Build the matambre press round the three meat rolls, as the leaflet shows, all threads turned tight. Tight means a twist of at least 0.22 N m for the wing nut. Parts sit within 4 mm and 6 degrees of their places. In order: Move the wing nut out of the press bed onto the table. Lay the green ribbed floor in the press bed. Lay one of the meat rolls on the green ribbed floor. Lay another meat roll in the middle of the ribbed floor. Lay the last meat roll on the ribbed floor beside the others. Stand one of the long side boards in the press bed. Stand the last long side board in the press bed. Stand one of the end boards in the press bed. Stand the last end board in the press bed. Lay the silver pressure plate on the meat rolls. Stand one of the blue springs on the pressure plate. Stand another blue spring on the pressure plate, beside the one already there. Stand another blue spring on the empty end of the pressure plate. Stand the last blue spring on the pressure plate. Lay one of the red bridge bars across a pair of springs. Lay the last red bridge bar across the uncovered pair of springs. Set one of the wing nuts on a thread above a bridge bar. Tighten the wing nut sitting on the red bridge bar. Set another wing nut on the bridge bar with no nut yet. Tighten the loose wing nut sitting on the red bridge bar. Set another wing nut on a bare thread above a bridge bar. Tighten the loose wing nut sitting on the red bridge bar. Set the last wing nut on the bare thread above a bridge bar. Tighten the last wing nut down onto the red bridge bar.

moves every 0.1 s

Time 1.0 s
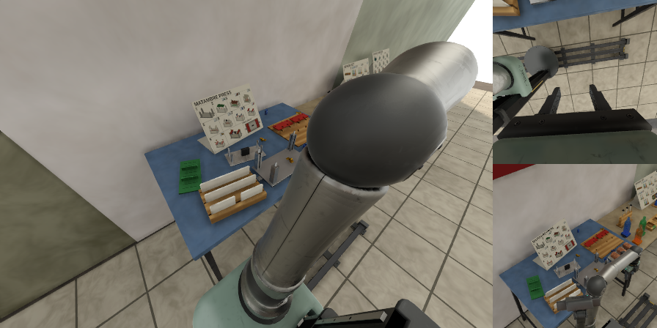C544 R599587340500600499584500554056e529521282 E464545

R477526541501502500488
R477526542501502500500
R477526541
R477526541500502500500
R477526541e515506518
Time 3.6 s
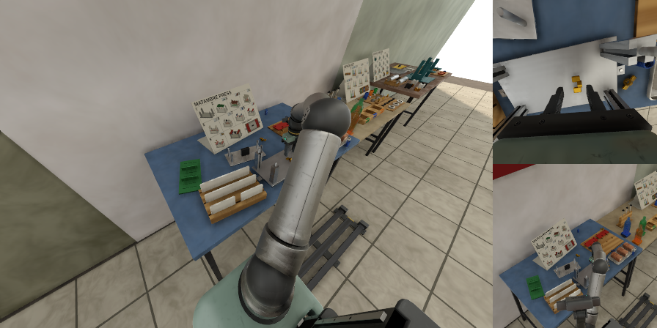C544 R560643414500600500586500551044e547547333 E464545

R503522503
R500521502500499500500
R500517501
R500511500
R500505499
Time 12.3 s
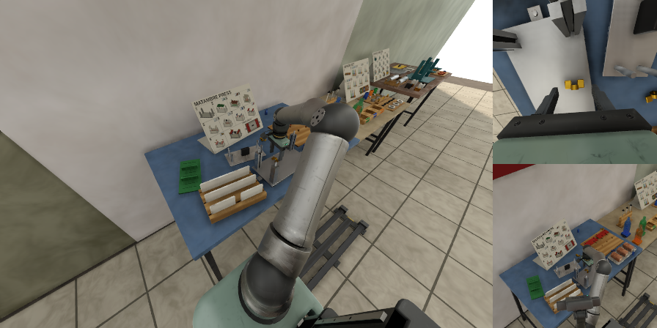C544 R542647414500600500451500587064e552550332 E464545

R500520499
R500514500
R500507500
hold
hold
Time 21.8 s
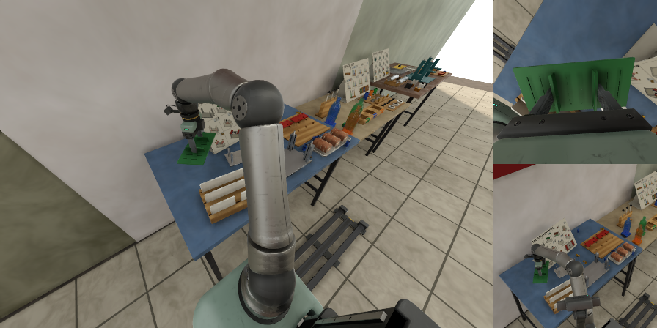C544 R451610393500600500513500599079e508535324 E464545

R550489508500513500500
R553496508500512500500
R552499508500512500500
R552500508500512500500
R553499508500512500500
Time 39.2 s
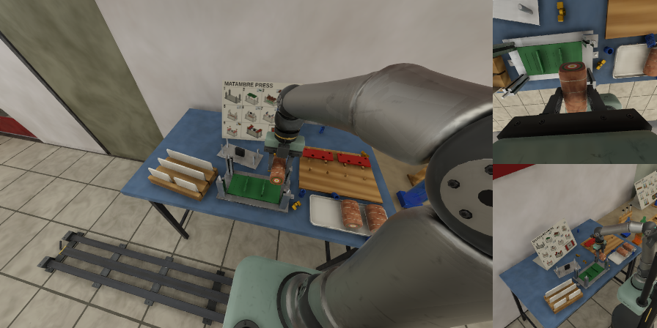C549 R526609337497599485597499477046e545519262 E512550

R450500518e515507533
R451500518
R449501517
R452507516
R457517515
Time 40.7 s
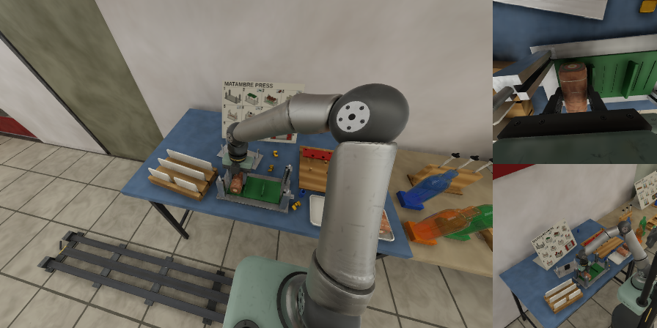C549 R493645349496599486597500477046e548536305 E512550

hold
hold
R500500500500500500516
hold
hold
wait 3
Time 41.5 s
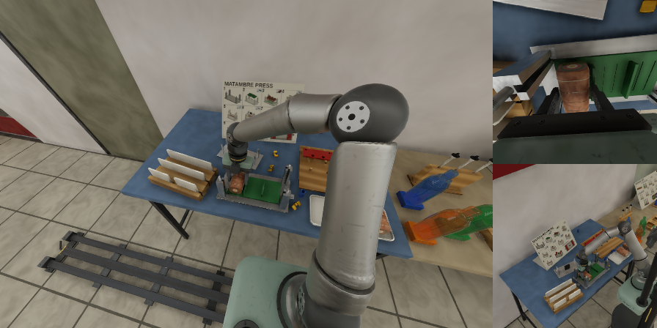C549 R493645349496599486597500477062e548536305 E512550

R500486500
R500471500500500500508
R500458500
R501450500500500500509
R502446499e503487475
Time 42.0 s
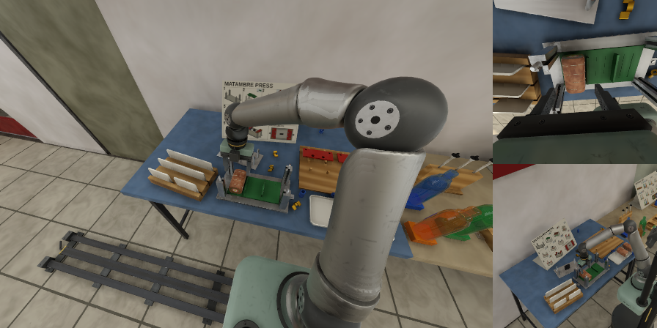C549 R493624349496599486597500477076e548530295 E512550

R507449498
R523461494
R538474488
R548487485
R552496484
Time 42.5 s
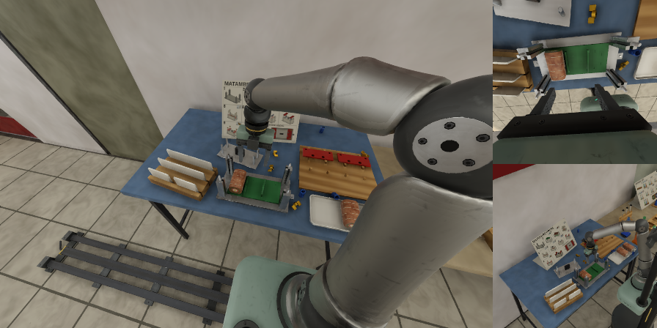C549 R511609343496599486597501477076e550522276 E512550

R553500484
R553501484
R552500484
R552500484
R553500484
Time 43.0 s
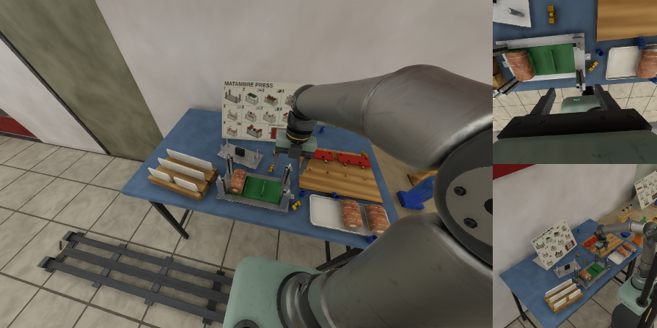C549 R540609334496599486597501477076e545518259 E512550

R553500484
R553500484
R552500484
R552500484
R552500484
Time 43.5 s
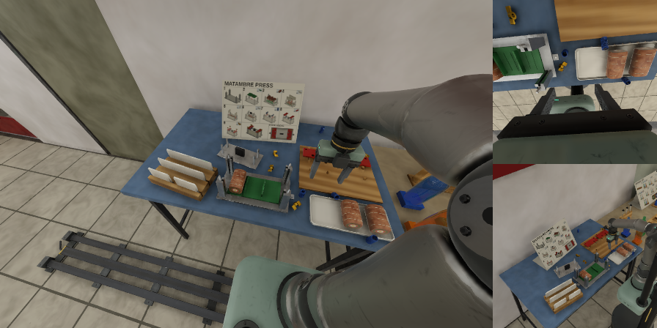C549 R569609325496599486597501477076e543518254 E512550

R553500485
R553500485
R552501484
R550505484
R539521488
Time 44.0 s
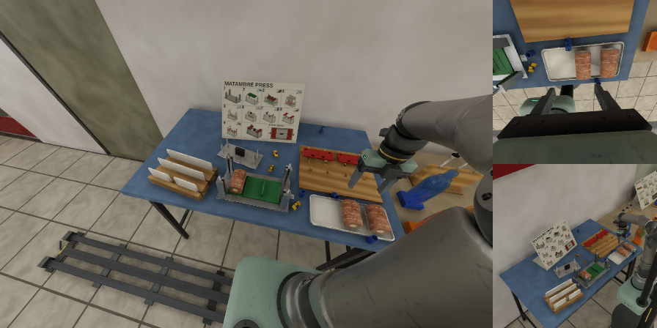C549 R597611317496599486597501477076e550518256 E512550

R526537492
R512544496
R504543498e524504511
R500532499e519504508
R499519499
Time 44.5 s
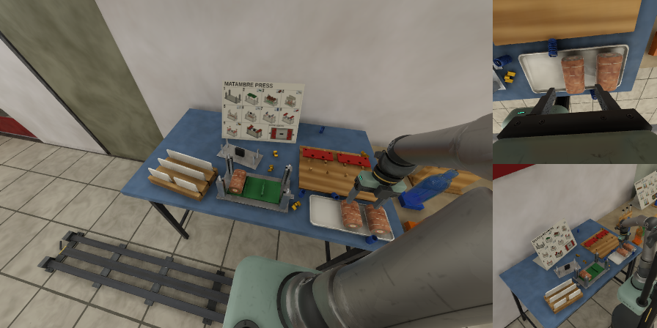C549 R602631315496599485597501477076e562520262 E512550

R498509500
hold
hold
hold
hold
R500511500
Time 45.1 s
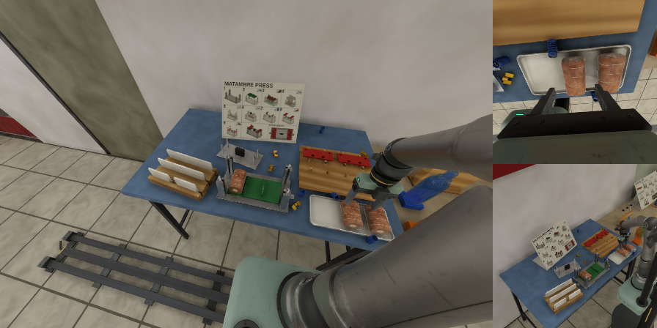C549 R601633315497599486597500477076e563521263 E512550

R500523499
R500530499
R500530499
R499524499
R500516498
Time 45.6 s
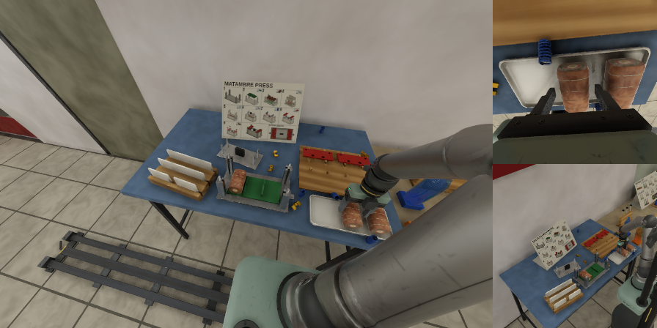C549 R601647314496599486597500477076e571524268 E512550

R500508499
hold
hold
R500500500500500500468
hold
hold
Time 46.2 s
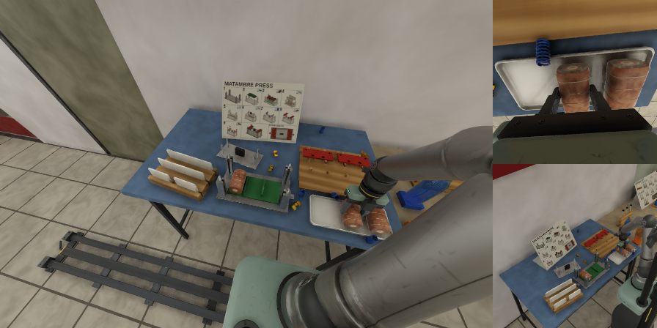C549 R601649314496599486597500477052e573524269 E512550

hold
hold
hold
R500486500
R500471500
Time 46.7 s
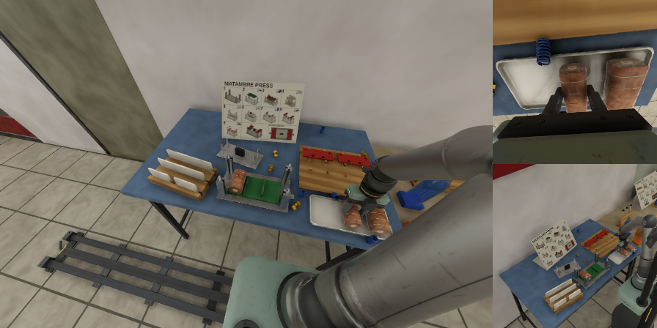C549 R601647314496599486597500477046e571524268 E512550

R500457500
R500450500
R497446501
R493447502
R482454507
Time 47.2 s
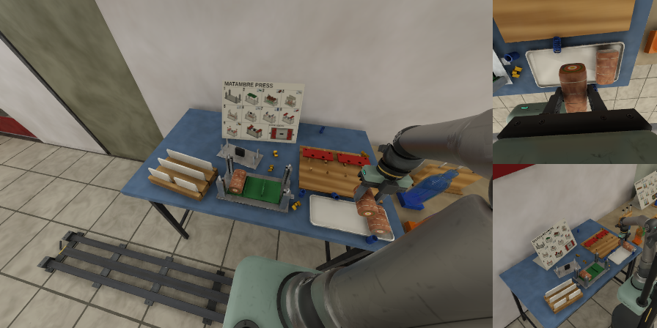C549 R600620314497599486597500477046e555519258 E512550

R469464511
R458479515
R452491516
R449497517
R448499518
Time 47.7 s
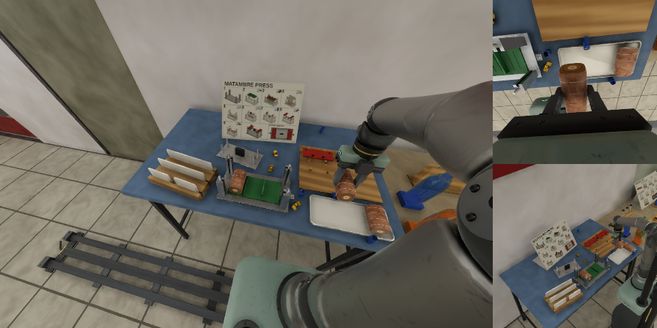C549 R577609322497599486597500477046e544518254 E512550

R449500518
R449500518
R449500518500500500500
R449500518
R450499517
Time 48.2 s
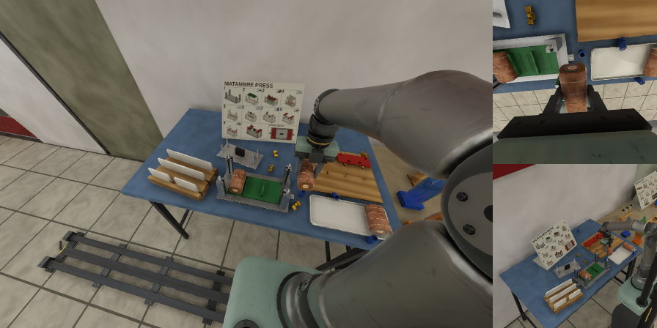C549 R548610332497599485597499477046e544518257 E512550

R449499518
R449500518e513504523
R449501518e515506528
R451506517
R454514516
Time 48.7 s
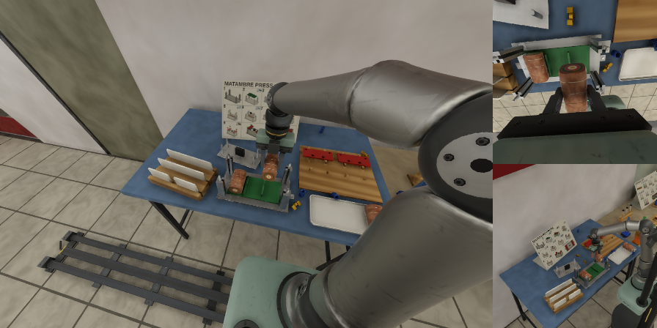C549 R520611342497599485597499477046e551521271 E512550

R468529512
R483543506
R493549502
R499547501
R502540500
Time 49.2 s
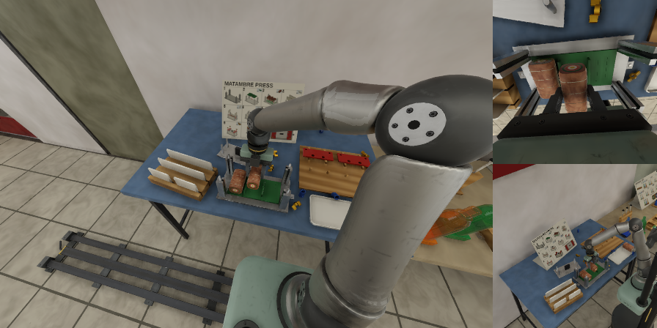C549 R511633345497599485597500477046e554528289 E512550

R501533500e506511520
R500524499
R501517500
R501508500
hold
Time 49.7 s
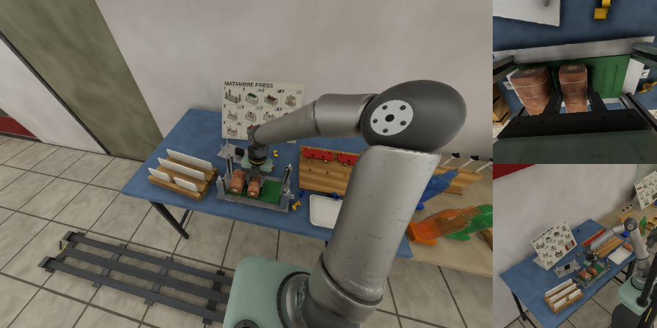C549 R511645345497599485597500477046e556532296 E512550

R500500500
hold
R500501500500500500516
hold
hold
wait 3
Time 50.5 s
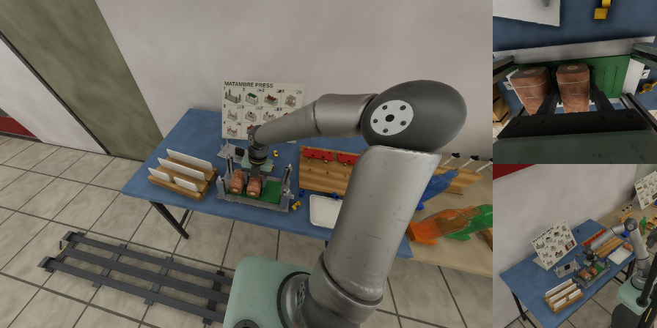C549 R511645345497599485597500477062e556532297 E512550

R500488500
R500473500500500500506
R500459500
R501452500501500500508
R502448499
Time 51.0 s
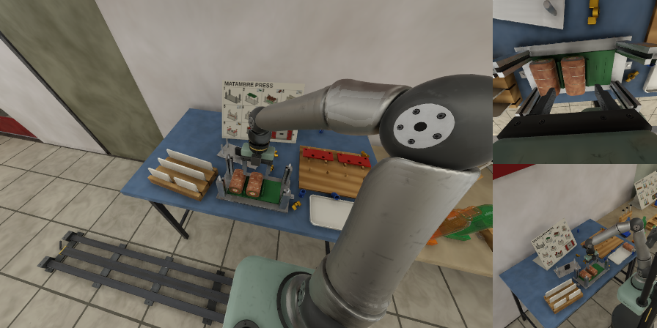C549 R511626345497599487597500477076e554526286 E512550

R505449498501500499500
R518459495501500499500
R533470489501500500500
R544484485501500500500
R548495484
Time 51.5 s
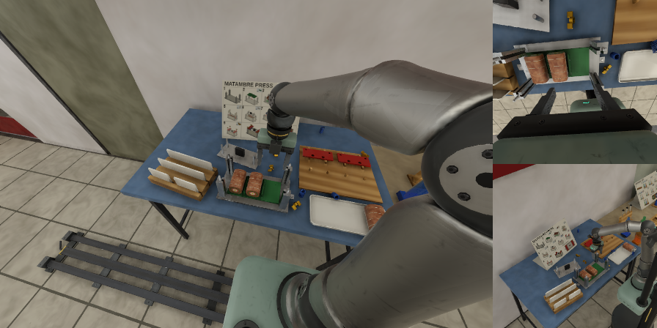C549 R527609340497599489597500477076e548519266 E512550

R550500485501500499500
R551501484
R550500483501500499500
R550500484501500499500
R550500484501500499500
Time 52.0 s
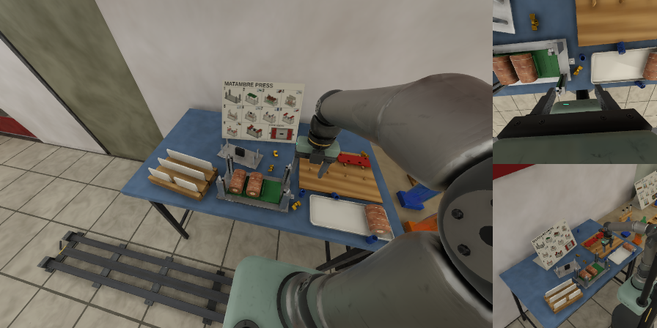C549 R555609331498600492597500477076e541518254 E512550

R550500484501500499500
R550500484501500499500
R550500484501500499500
R550500484501500499500
R549500484501500499500
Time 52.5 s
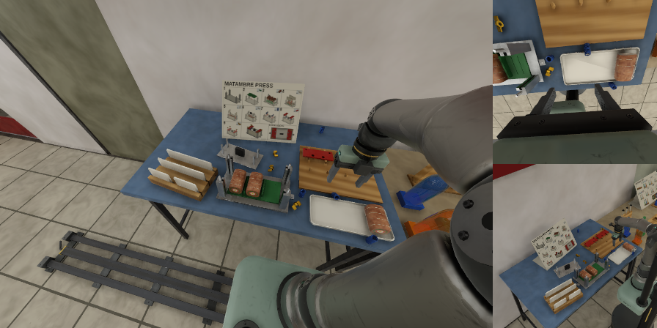C549 R582609322498600494597500477076e541518252 E512550

R550500484502500499500
R550500484
R550500484501500499500
R550500485
R549502484501500499500
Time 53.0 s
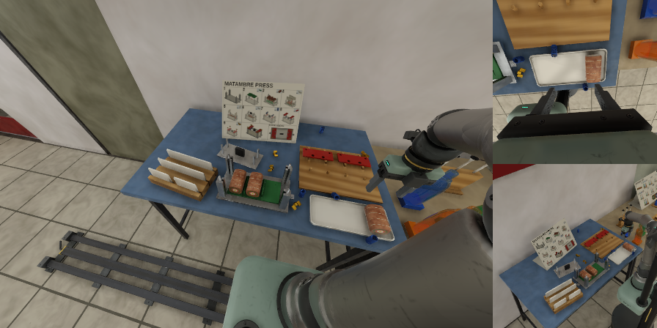C549 R610609313499600497597500477076e550518255 E512550

R547507484502500499500
R535523488
R521539494501501499500e527504506
R509544498501500499500e524505506
R503540499
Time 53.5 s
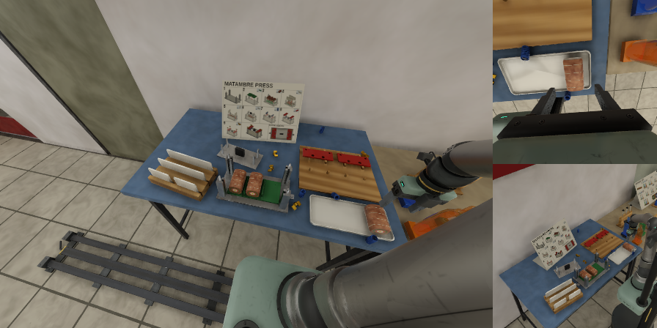C549 R623626309500600499597500477076e563520258 E512550

R499529501501500500500
R499518500
R499508500
hold
R500500500
hold
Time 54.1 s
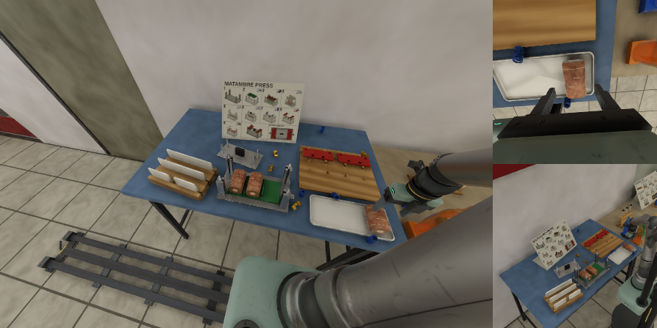C549 R623633309500600500597500477076e568521260 E512550

R500502500
R500511500
R500522501500499500500
R501529502
R500530501
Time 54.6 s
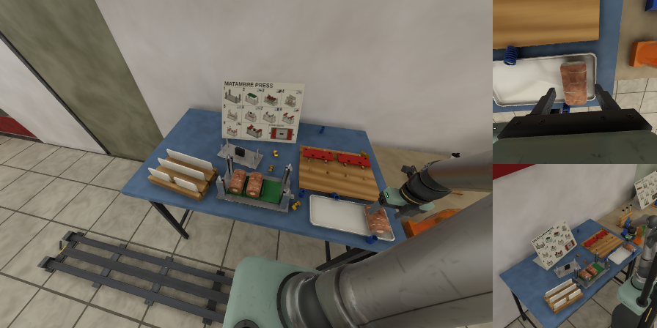C549 R623641309500600500598500478076e573523263 E512550

R500525500
R500516500
R500508500
hold
hold
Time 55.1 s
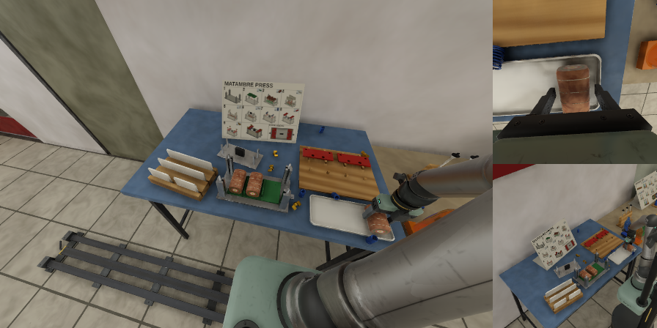C549 R623649309500600500598500478076e578526265 E512550

R500500500500500500469
hold
hold
hold
hold
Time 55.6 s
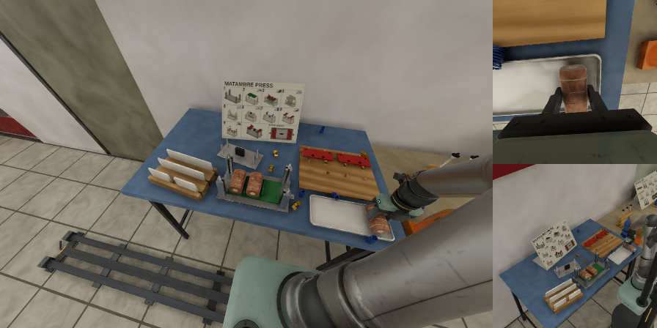C549 R623649309500600500598500478046e578526266 E512550

hold
R500487500
R500472500500500500497
R500458500500500500508
R500449501
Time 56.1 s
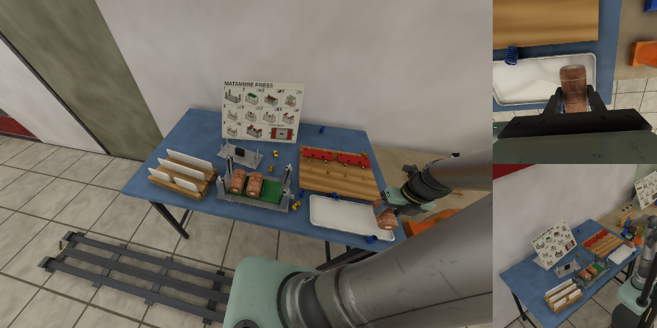C549 R623636309500600500598500478045e571523262 E512550

R500445500
R499446500
R496448502
R490449504
R478457508
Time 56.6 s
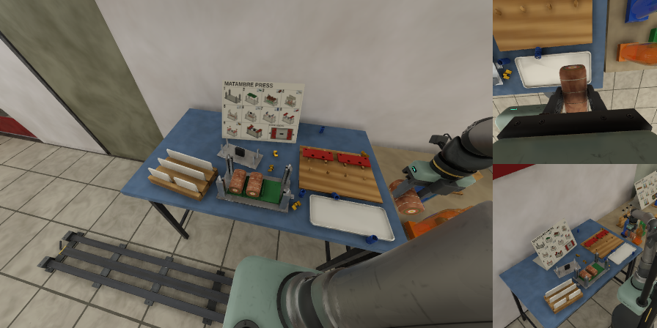C549 R620607310500600500597500478046e556519256 E512550

R465468512
R456481515
R452492516500501500500
R450498517
R449499517
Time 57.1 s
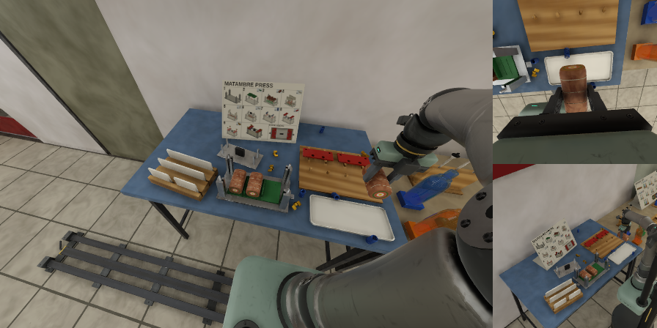C549 R594600319500600500597500477045e542518251 E512550

R449500517e481501494
R450500517e483501496
R450499517
R450499517
R449500517
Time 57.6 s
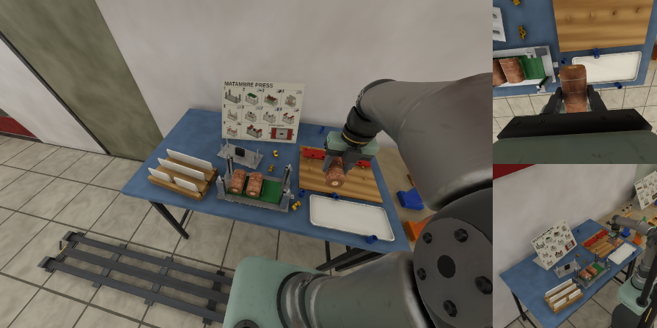C549 R567600329500600500597500477045e534518248 E512550

R449500517
R449499517
R450500518
R451505517
R454513516
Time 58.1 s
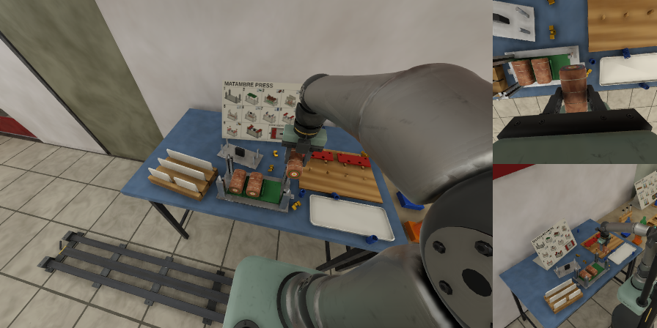C549 R539602338500600500597500477045e536518250 E512550

R463527513
R473540509
R486548505
R495551502e529506533
R500549500
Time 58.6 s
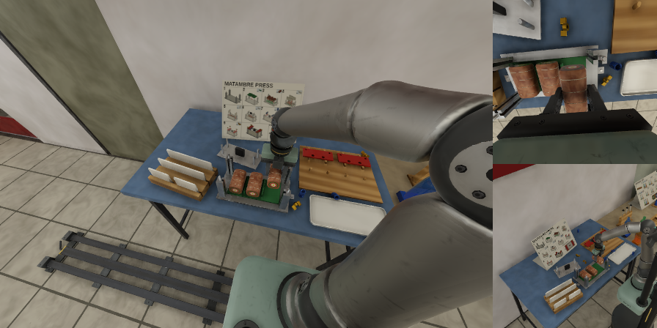C549 R529626342500600499597500477045e550520266 E512550

R501546500
R500540499
R501533500
R501524500
R501516500
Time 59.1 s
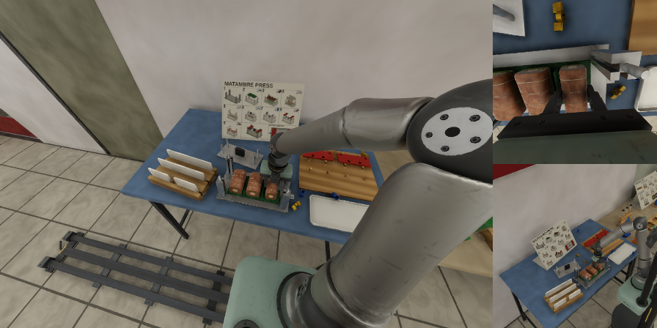C549 R529644341500600500597500477045e558525281 E512550

R501507499
hold
hold
R500501500
R500501500500500500516
hold
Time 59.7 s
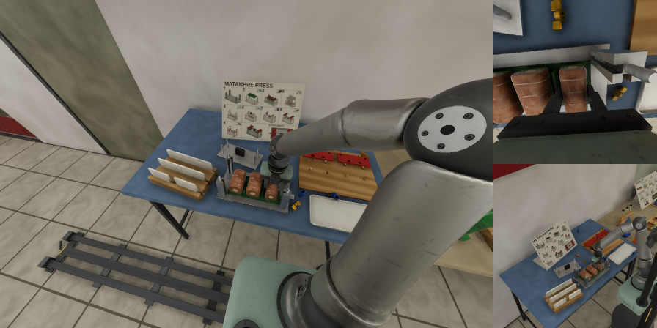C549 R529645342500600500597500477059e559525282 E512550

hold
hold
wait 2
R500487500
R500471500500500500489
R500458500500497500500
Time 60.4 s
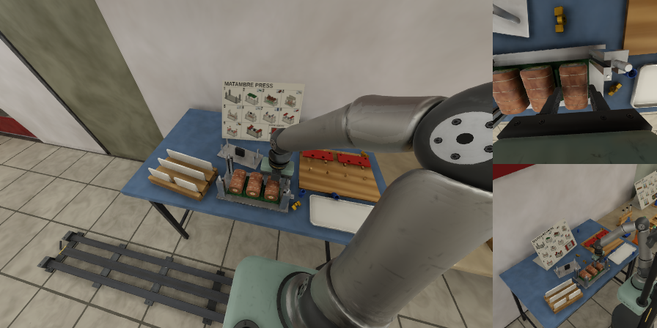C549 R529637342500600500597500478050e557523277 E512550

R500450500500493500477
R500446500500489500500
R499446500499485500500
R493448502499483500500
R486452503500482500500
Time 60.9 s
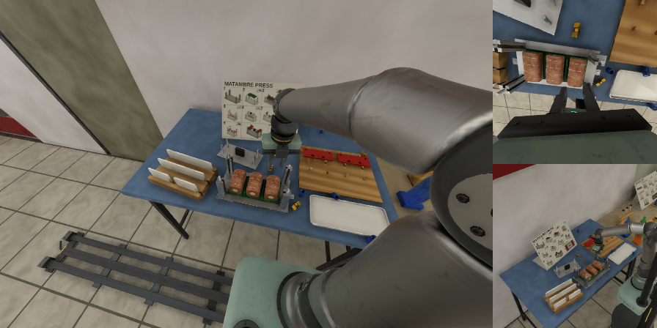C549 R527608342500600500600500503030e544518260 E512550

R474463505500481500500
R463475507499481500500
R454487509499482500500e521505529
R448495510500483500500e524509541
R447499511500484500500e518512547
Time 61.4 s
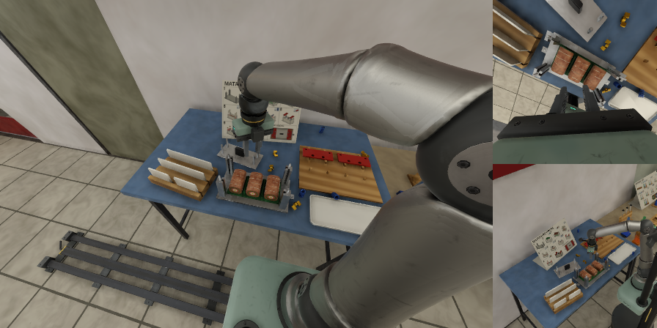C549 R504598346500600499593500536030e549520269 E512550

R446500510500484500500e507515549
R446501510500484500500
R446501511501485501500
R446501511501485501500
R446500510500484500500
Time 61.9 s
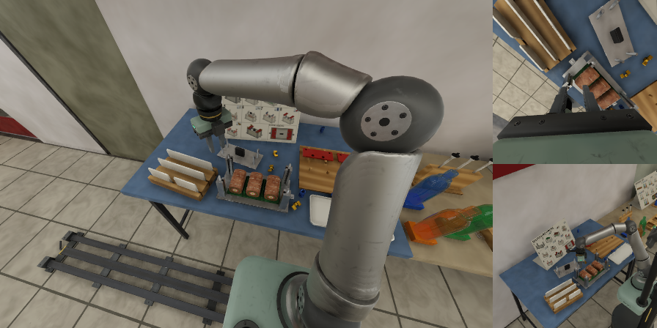C549 R474598352500600500578500562030e546530295 E512550

R446500510500484500500
R447500510500484501500e466526533
R448502510500484501500e463528530
R450507510501484500500e460529524
R462521506501483500500
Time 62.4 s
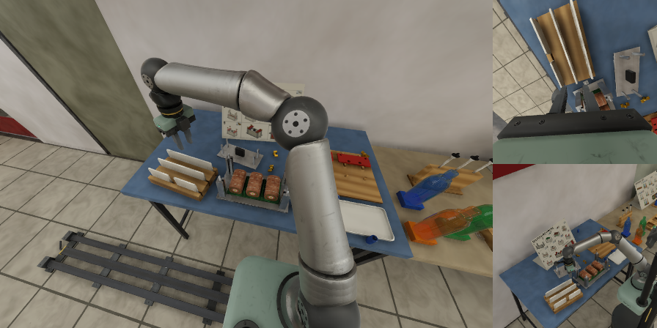C549 R446601358501600500555500583030e526545313 E512550

R477536504500483501500
R490543503500486501500
R497543501501490500500
R501532500501495500500
R501519500500498501500
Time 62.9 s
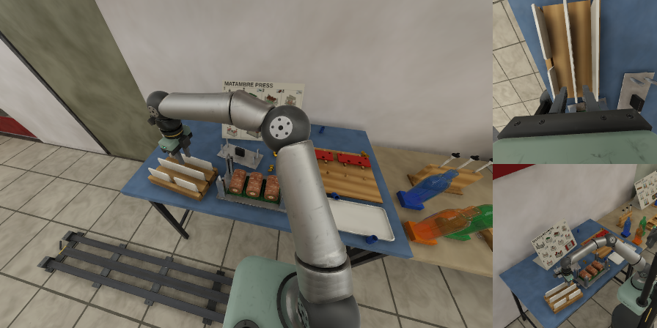C549 R442621358500600500538500592030e522553319 E512550

R500508500
hold
R500500500
hold
R500502500
R500511499e501505504
